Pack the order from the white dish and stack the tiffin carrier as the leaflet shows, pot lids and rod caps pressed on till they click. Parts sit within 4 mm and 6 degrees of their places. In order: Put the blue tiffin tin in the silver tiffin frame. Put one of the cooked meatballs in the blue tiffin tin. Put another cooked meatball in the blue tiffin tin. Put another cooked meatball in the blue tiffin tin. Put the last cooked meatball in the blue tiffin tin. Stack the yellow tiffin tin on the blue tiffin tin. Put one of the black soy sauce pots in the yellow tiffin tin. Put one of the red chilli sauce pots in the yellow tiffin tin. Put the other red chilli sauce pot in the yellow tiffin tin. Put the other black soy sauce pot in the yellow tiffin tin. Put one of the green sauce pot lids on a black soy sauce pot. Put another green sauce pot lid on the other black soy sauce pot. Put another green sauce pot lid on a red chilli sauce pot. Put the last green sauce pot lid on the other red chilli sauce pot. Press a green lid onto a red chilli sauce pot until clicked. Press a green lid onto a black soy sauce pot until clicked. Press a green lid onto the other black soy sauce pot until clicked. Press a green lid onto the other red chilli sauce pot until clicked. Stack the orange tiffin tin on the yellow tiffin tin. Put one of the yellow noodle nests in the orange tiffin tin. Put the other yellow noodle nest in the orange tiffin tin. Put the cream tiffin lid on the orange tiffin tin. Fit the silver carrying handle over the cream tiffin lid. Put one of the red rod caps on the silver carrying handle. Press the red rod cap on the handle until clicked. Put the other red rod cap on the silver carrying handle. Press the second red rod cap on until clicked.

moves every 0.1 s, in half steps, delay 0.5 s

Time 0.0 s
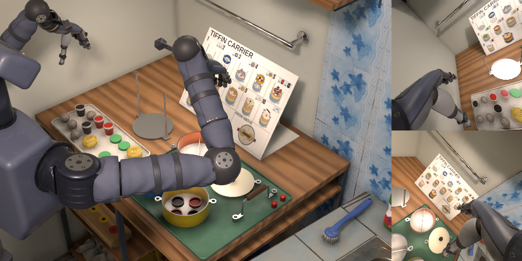C538 R502749605500600500558500582096t515488623i521606624m504606625r487607622l472604602e510743520 L396761677500600500442500418096t515512623i521394624m504394625r487393622l472396602e325768645

hold
B498500496
B493500487
B486500474
R500498492 L502496494 B480501461
B474501449
R502498494 B468502440
L500498498 B464502432
B462503427
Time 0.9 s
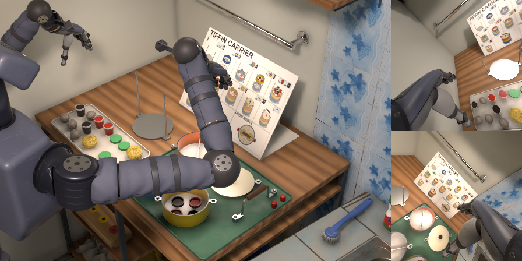C538 R503750601500600500560500580096t515488623i521606624m504606625r487607622l472604602e510743517 L399762676500600500440500420096t515512623i521394624m504394625r487393622l472396602e326768645

R498498496 B460503425
B459503424
B460503426
L498500500 B463503429
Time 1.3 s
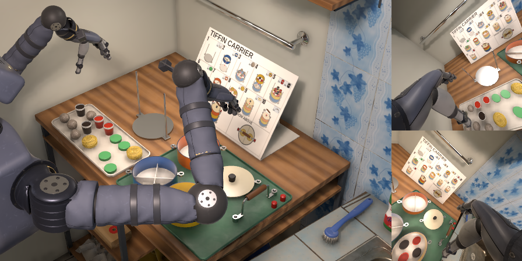C538 R506750570500600500572500570096t515488623i521606624m504606625r487607622l472604602e501743489 L415761660500600500428500430096t515512623i521394624m504394625r487393622l472396602e337768642

B466502437
R500500504 B470502446
L500502504 B476501455
R500500504 B482501465
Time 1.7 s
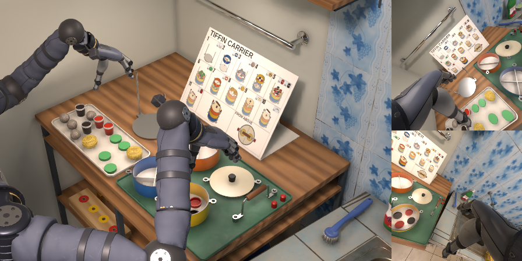C538 R502749525500600500586500552096t515488623i521606624m504606625r487607622l472604602e479743448 L434761633500600500414500448096t515512623i521394624m504394625r487393622l472396602e354767635

L500502504 B488501478
R502502506 B496501490
R502500506 L500502506 B506500491
B518500479
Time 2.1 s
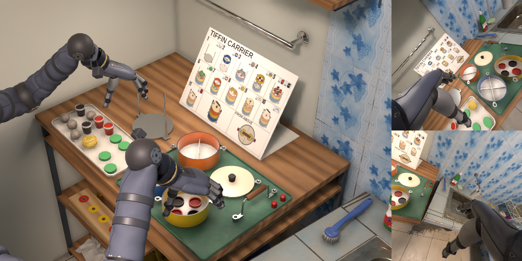C538 R491749491500600500594500535096t515488623i521606624m504606625r487607622l472604602e453743418 L444761610500600500406500465096t515512623i521394624m504394625r487393622l472396602e366767625

L506504502 B530499462
R508506496 L510502496 B541498448
R508506492 L510502492 B550497437
B556497430
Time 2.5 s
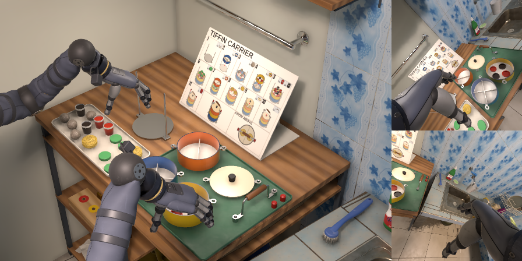C538 R487749481500600500595500530096t515488623i521606624m504606625r487607622l472604602e442743408 L446761603500600500405500470096t515512623i521394624m504394625r487393622l472396602e370768621

B560496427
B561496425
B559496428
B554496434
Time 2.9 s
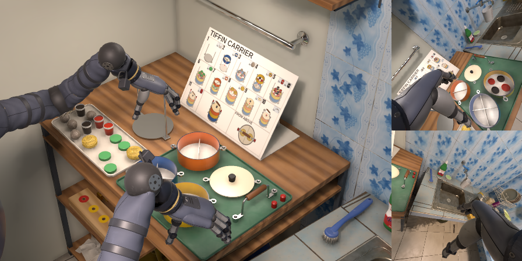C538 R498749468500600500598500519096t515488623i521606624m504606625r487607622l472604602e445743402 L472761593500600500402500481096t515512623i521394624m504394625r487393622l472396602e393768620

B547497443
B537498455
L494496504 B526499469
R494494506 B514499484
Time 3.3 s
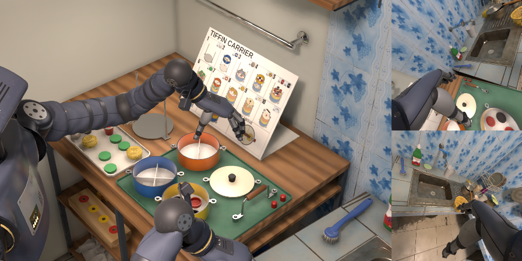C538 R514749438500600500600500497096t515488623i521606624m504606625r487607622l472604602e447743385 L515761566500600500400500503096t515512623i521394624m504394625r487393622l472396602e443768610

R496496506 L494496506 B504499500
B499499514
B499499526
R500498504 L498500504 B500499538
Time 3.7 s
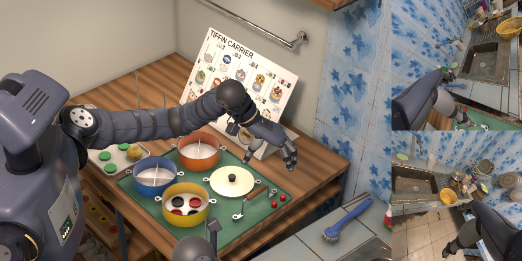C538 R521750414500600500598500481096t515488623i521606624m504606625r487607622l472604602e446743372 L543762540499600500402499519096t515512623i521394624m504394625r487393622l472396602e482768594

B500499550
R504500504 L502502504 B500499560
L498500504 B500499567
B500499572
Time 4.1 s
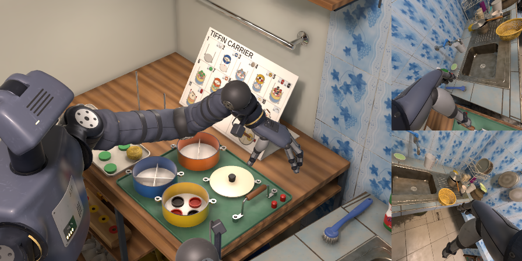C538 R523749415500600500598500482096t515488623i521606624m504606625r487607622l472604602e448743371 L544761542500600500402500518096t515512623i521394624m504394625r487393622l472396602e486767592

B500499576
R500500500 L498500500 B500499578
B500499577
B500499575
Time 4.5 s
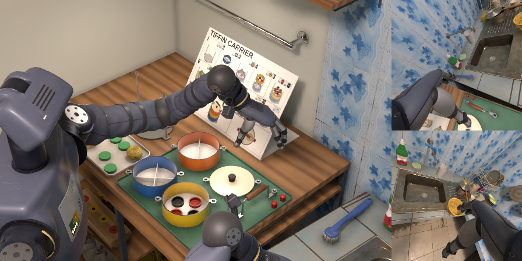C538 R535749437500600500600500498096t515488623i521606624m504606625r487607622l472604602e466743380 L535761565500600500400500502096t515512623i521394624m504394625r487393622l472396602e472767604

B501499570
B501499563
L502500498 B500499554
R500500496 B500499544
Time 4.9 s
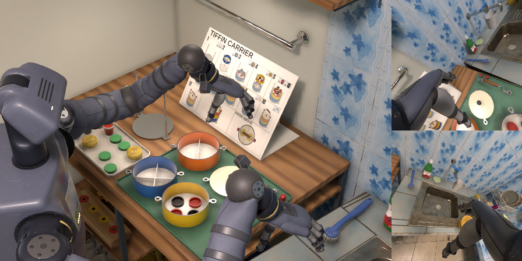C538 R545749470500600500598500520096t515488623i521606624m504606625r487607622l472604602e490742399 L516761595500600500402500480096t515512623i521394624m504394625r487393622l472396602e446768619

B501499532
R500500496 L502498496 B501499520
hold
R502502496 L504500498
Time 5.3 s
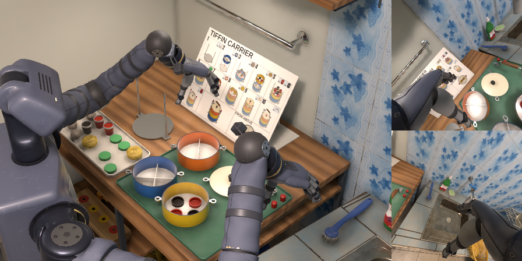C538 R547749501500600500592500539096t515488623i521606624m504606625r487607622l472604602e508742421 L493761618500600500408500461096t515512623i521394624m504394625r487393622l472396602e419768627

hold
hold
hold
B500500500
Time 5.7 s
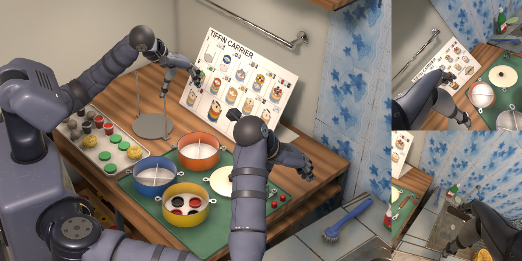C538 R546749514500600500588500547096t515488623i521606624m504606625r487607622l472604602e515742433 L483761626500600500412500453096t515512623i521394624m504394625r487393622l472396602e405768629

R500494500 L500494500
R500480498e500482500 L500480500e500482500
R500464500e500464500 L500464500e500464500
R498452500e500454500 L498452500e502454500
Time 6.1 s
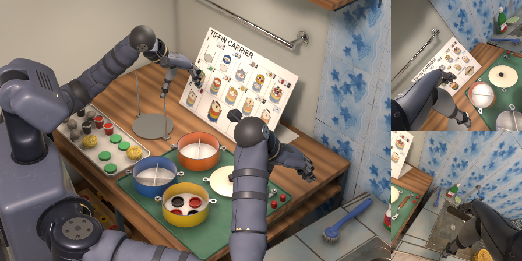C538 R546749513500600500588500547096t515488623i521606624m504606625r487607622l472604602e515743433 L483761625500600500412500453096t515512623i521394624m504394625r487393622l472396602e405768629

R498448500e500454502 L498448498e504454500
R500450500e500454502 L500450498e502454500
R502464500e500458498 L500462500e496458500
R500482500e498472494 L500482500e492474500
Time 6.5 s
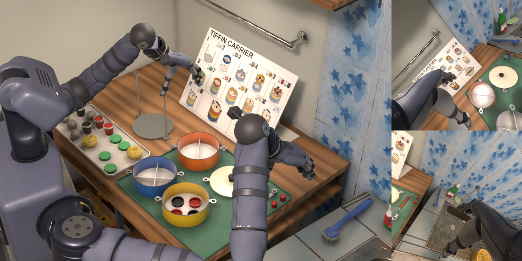C538 R546746513500600500588500547096t515488623i521606624m504606625r487607622l472604602e515741433 L484758625500600500412500453096t515512623i521394624m504394625r487393622l472396602e406766629

R500494500e500490498
Re500500500 L500500500e500500500
hold
R500498500
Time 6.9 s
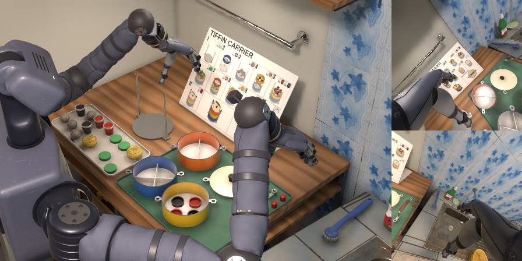C538 R546736514500600500588500547096t515488623i521606624m504606625r487607622l472604602e515731434 L483747625500600500412500453096t515512623i521394624m504394625r487393622l472396602e406756629

Lt500499500i500501500m500501500r500501500l500501500
L492514496500492500500t500491501i500509501m500509500r500509500l500507504e482500505
L482542491500478500500t500488501i500513501m500512500r500512500l500508504e460498510
L475568487500468500500t500485501i500513501m500512500r500512500e445500513
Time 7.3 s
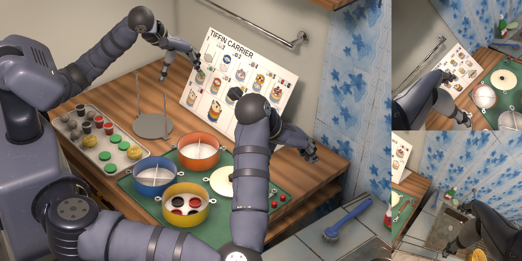C538 R546734514500600500588500547096t515488623i521606624m504606625r487607622l472604602e515728433 L484746625500600500412500453096t515512623i521394624m504394625r487393622l472396602e406753629

L473578485500466500500t500487500i500512500m500512500r500512500l501507503e452514504
L473582485500464500500t500488500i500511500m500512500r500512500l501509503e466526496
L475584485500464500500t500487500i500510500m500512500r500512500l500516502e475536489
L475584485500464500500t500488500i500511500m500512500r500512500l500514501
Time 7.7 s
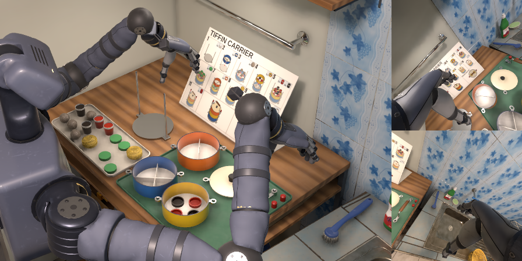C538 R546734513500600500588500547096t515488623i521606624m504606625r487607622l472604602e515727433 L482749625500600500414500449090t515506624i521401625m504400625r488399622l472400605e404753629

L475584485500464500500t500490500i500512500m500512500r500512500l500511500
L475582485500464500500t500491500i500513500m500512500r500512500l500511500
L475582485500464502500t500491500i500512500m500512500r500512500l500511500
L475584485500464502500t500491500i500507500m500505500r500505500l500506500
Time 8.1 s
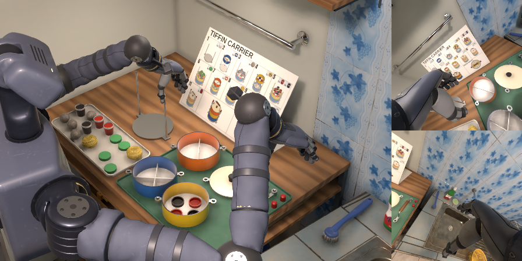C538 R546734514500600500588500547096t515488623i521606624m504606625r487607622l472604602e515727433 L477766622500600500430500428058t515489624i521417626m504416625r488415622l473411609e394755630

L475584487500464500500t500496500i500504500m500505500r500505500l500505500
L475582487500466500500m500501500
L475582487500466500500t500495498i500504498m500503499e491536472
L479576487500468500500t500499500i500500499m500501500e495532474
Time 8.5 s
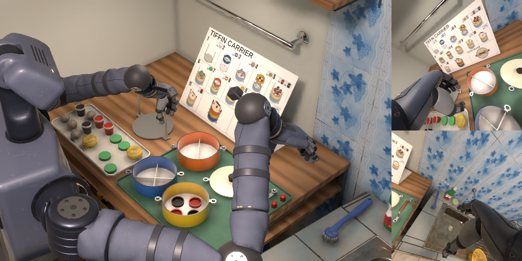C538 R546734514500600500588500547096t515488623i521606624m504606625r487607622l472604602e515727433 L471783619500600500452500412029t515476625i521433626m504431626r488431622l472429609e390764627

L484564491500472500500t500499500i500499500
L490542494500482502500
hold
hold
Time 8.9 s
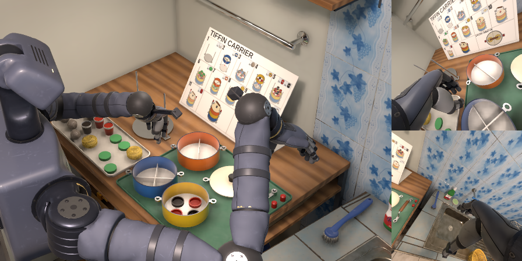C538 R546734514500600500588500547096t515488623i521606624m504606625r487607622l472604602e515727433 L466801616500600500476500403017t515470625i521438626m504437625r488437622l472435609e388773621

L500500500500500500500
hold
L500504500
L502518500
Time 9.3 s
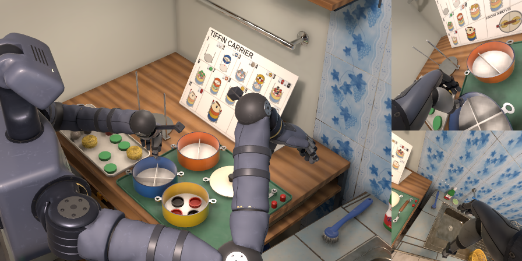C538 R546734514500600500588500547096t515488623i521606624m504606625r487607622l472604602e515727433 L463813614500600500493500400015t515469624i521438625m504438626r488438622l472436609e387779616

L504532500500500498500
L502534502
L500528500
L500516500
hold
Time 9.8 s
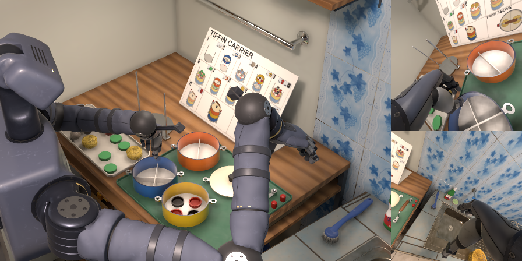C538 R546734514500600500588500547096t515488623i521606624m504606625r487607622l472604602e515727433 L463813614500600500493500400015t515468624i521438625m504438626r488438622l472436609e387779616

hold
Lm500501500r500501500l500501500
Lt500496500i500505500m500505500r500505500l500506500
Lm500505500r500505500
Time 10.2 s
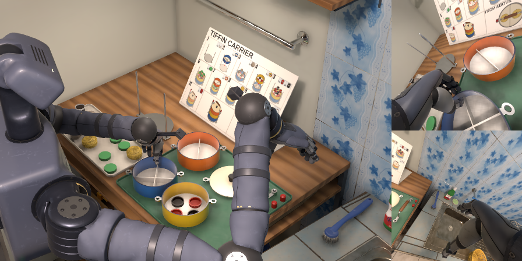C538 R546734514500600500588500547096t515488623i521606624m504606625r487607622l472604602e515727433 L464820614500600500493500400015t515468624i521438625m504438626r488438622l472436609e386781615

Lt500496500i500505500m500506500r500506500l500506500
Lt500496500i500505500m500506500r500506500l500506500
Lt500496500i500505500m500506500r500506500l500505500
Lt500496500i500505500
L500478500t500496500m500500499
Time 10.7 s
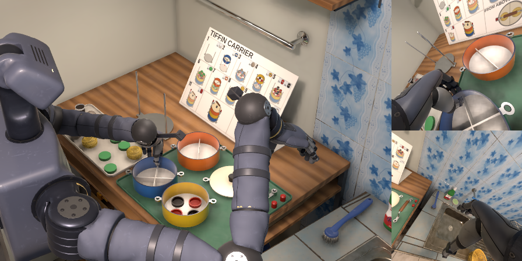C538 R546734514500600500588500547096t515488623i521606624m504606625r487607622l472604602e515727433 L464821614500600500493500400010t515466624i521441625m504441626r487441622l472439610e385781614

L500446498t501491497i499505498m500504498r500504500l500505500
L493424518498508502500t503476489i499513494m501508496e499466528
L484416547496522504500t505463479i498520489m501511494e474444547
L477418571494530504500t505462477i498521488m501511494e450430552
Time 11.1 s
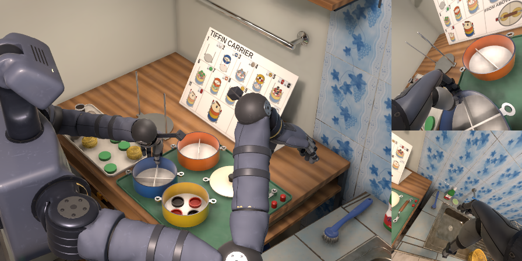C538 R546734514500600500588500547096t515488623i521606624m504606625r487607622l472604602e515727433 L464821614500600500493500400000t515462624i521447626m504447626r487448622l472446610e385781615

L474422581492532502500t505462478i497522489m500512494e436424549
L472426583492532502500r501506497
L472426583494534504500
L472426585494534504500i497523488
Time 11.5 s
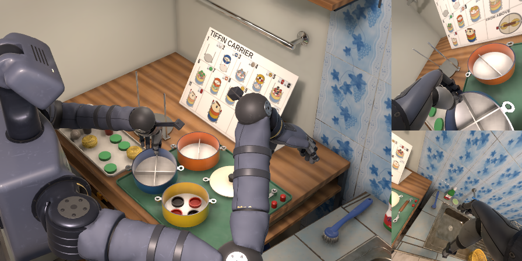C538 R546734513500600500588500547096t515488623i521606624m504606625r487607622l472604602e515727433 L463809617499600499489499401000t516461624i522448626m504449625r487452622l472451610e386778617

L472428585494532502500i497524488m503509495r500501500
L478430587492532502500
L486432591492534502500
L506442594494534502500
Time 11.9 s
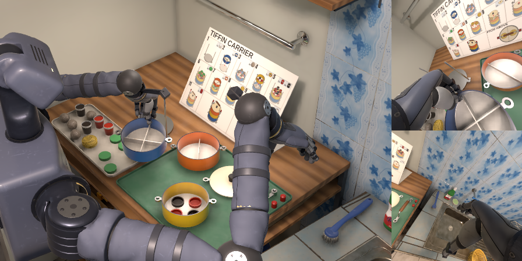C538 R546734514500600500588500547096t515488623i521606624m504606625r487607622l472604602e515727433 L457793634496600495466494406000t516459624i521448626m502450625r488455621l472451610e374762627

L530454593494532504500
L554472586494532504500
L572490575496532504500
L569504557496528504500t503462478i497524487r501500499
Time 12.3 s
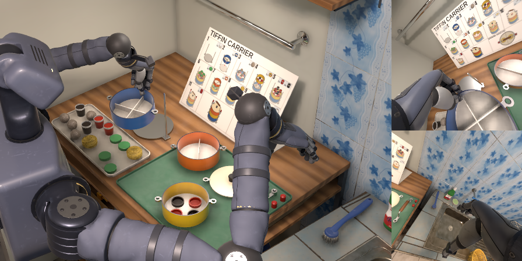C538 R546734514500600500588500547096t515488623i521606624m504606625r487607622l472604602e515727433 L452778653492599492444488418000t516460624i522448626m503450625r488456621l472451610e364748632

L556512539498522504500
L533512522500512502500
L514506507
hold
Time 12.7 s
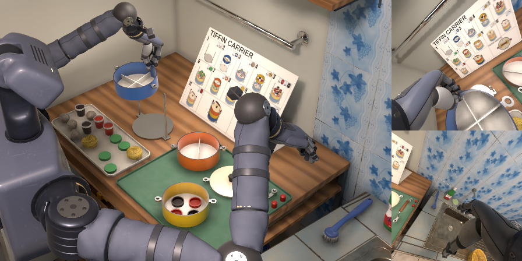C538 R546734514500600500588500547096t515488623i521606624m504606625r487607622l472604602e515727433 L460769672487599489426483434000t517460624i522448626m503450625r488456621l472452610e376747634

hold
hold
hold
L502498502496508504500
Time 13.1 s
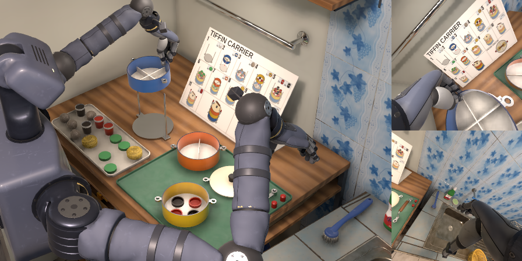C538 R546734514500600500588500547096t515488623i521606624m504606625r487607622l472604602e515727433 L470771680484598489419481445000t516460624i521448626m503450625r488455620l472452610e393747634

L504502502492514506500
L504518500492510504500
L502536500r500499500
L498544500
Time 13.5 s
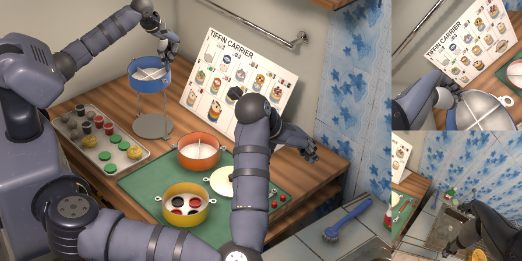C538 R546734514500600500588500547096t515488623i521606624m504606625r487607622l472604602e515727433 L470771679484598490419481445000t516460624i521448626m503450625r488455620l472452610e394747633

L498542500
L500526500r500502499
L500508498
hold
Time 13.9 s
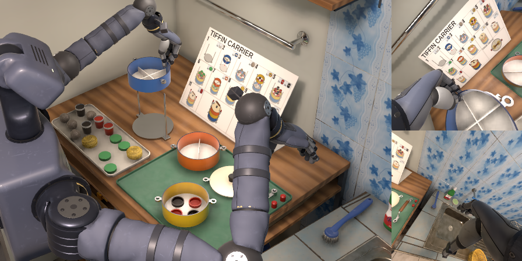C538 R546734514500600500588500547096t515488623i521606624m504606625r487607622l472604602e515727433 L470774680481597487416477451000t516460624i521448626m503450625r488455620l472452610e397746633

hold
hold
hold
L500500500
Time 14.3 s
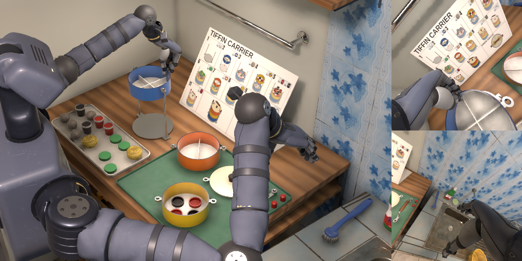C538 R546734514500600500588500547096t515488623i521606624m504606625r487607622l472604602e515727433 L470782680481597487416477451000t516460624i521448626m503450625r488455620l472452610e396749632

L500502500500498500500t502462478
L500506498
L500510498
L500514500
L500518500
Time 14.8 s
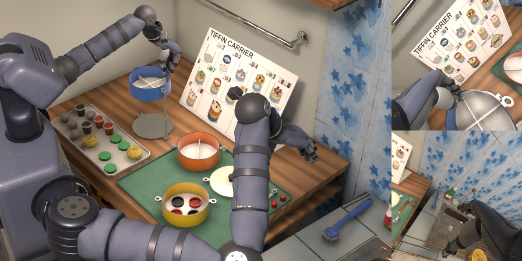C538 R546734514500600500588500547096t515488623i521606624m504606625r487607622l472604602e515727433 L470782680481597487416477451000t516460624i521448626m503450625r488455620l472452610e395750632

L498526498
L500538498
L500556500
L500572500
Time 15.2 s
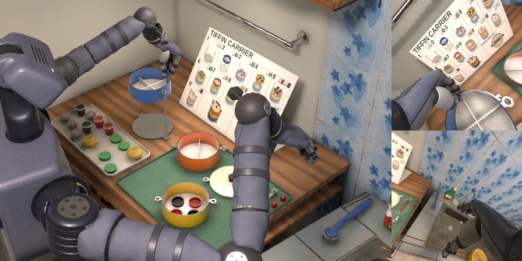C538 R546734514500600500588500547096t515488623i521606624m504606625r487607622l472604602e515727433 L470783680481597487416477450000t516460624i521448626m503450625r488455620l472452610e395750632

L500584500
L498588500
L498582498
L500570498
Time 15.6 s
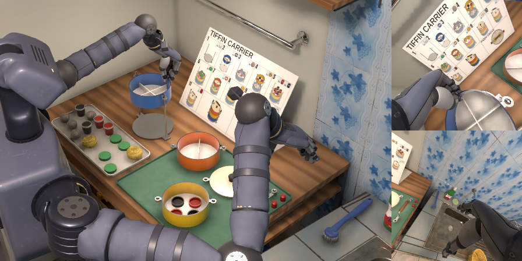C538 R546734514500600500588500547096t515488623i521606624m504606625r487607622l472604602e515727433 L470790680481597487416477450000t516460624i521448626m503450625r488455620l472452610e394753631

L500552500i498525486m502509496
L500536498
L498518500
hold
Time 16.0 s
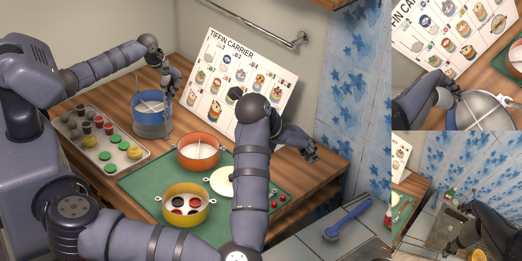C538 R546734514500600500588500547096t515488623i521606624m504606625r487607622l472604602e515727433 L470809680481597486416477451000t516459624i521448626m503450625r488455620l472452610e395759629

Lt502463478m500508496
hold
L500500498t501471485i498519491m500506497
Lt500489496i500507497m500502499
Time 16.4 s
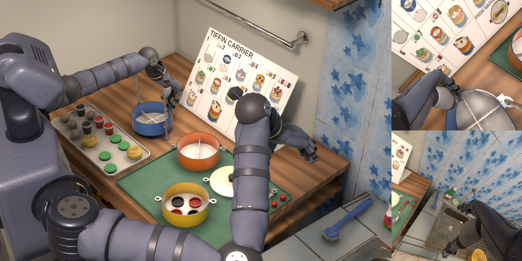C538 R546734514500600500588500547096t515488623i521606624m504606625r487607622l472604602e515727433 L470819680481597486416477450000t516460624i521448625m505449626r488455620l472452610e396763627

Lt500501500i499499500m500499500r500499500l500499500
L500500500500500500500t500502500i499498500m500498500r500497500l500497500
Lt500503500i499497500m500497500r500496500l500496500
Lt500503500i500496500m500496500r500495500l500495500
Lt499507500i500493500m500491500r499487501l500487501
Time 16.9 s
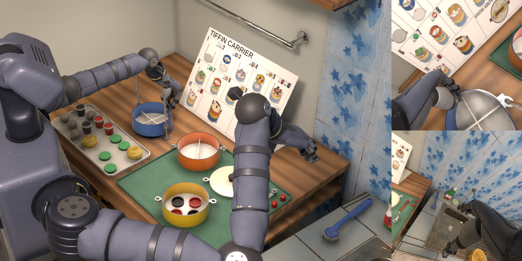C538 R546734514500600500588500547096t515488623i521606624m504606625r487607622l472604602e515727433 L470820680481597487416477450000t516460624i521448626m505449626r488456620l472452610e396763626

Lt499504500m499492500r499488502l500489500
Lr500490502
Lm499499500l500497499
L500492498r500498500
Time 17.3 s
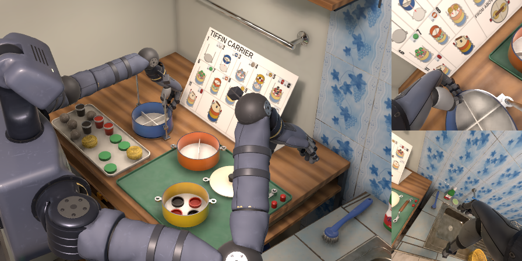C538 R546734514500600500588500547096t515488623i521606624m504606625r487607622l472604602e515727433 L470820680481597487416477450002t516463624i521445626m505447626r488453620l472449609e396763626

L500462498e488484511
L500438500502502500500
L498450502
hold
